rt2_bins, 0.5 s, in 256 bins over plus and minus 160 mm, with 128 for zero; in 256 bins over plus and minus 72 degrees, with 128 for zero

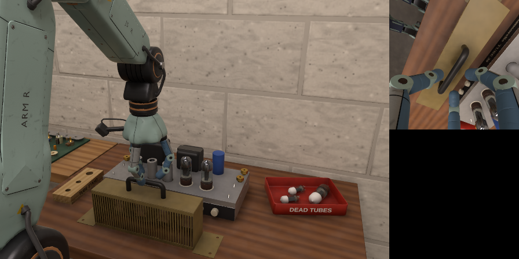R 365 25 1029, 1 0 -100, 100 1 1, 38, tips 0 -27 146, 24 14 146, -23 13 147. Base. Camera -232 -325 1408, 87 34 -37, 37 -93 0

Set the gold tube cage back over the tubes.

0 125 128 107 128 128 128 186 128 128 128 128 128 128 128 128 128 128 128 128
